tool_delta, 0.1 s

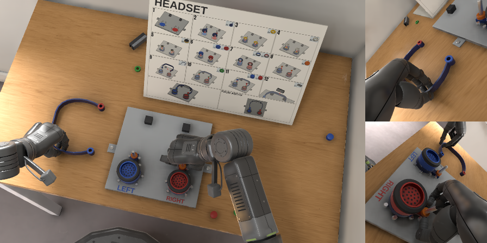R 11 1067 285, 0 100 0, -98 0 20, 14, tips 17 26 106, 17 67 108, 7 43 73, -10 41 62, -21 39 58. L -315 1064 327, 0 100 0, -48 0 -88, 0, tips 15 -40 125, 23 -55 125, 6 -54 126, -9 -40 59, -20 -38 55. Base. Camera 1083, 1 93 36, 100 -1 0

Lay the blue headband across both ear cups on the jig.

R500498470500500500501t500500500i500500500m500500501r500500502l500500500 L502497469506500502500t502481492i498508497m499510495r500500499l501499500 B500500500
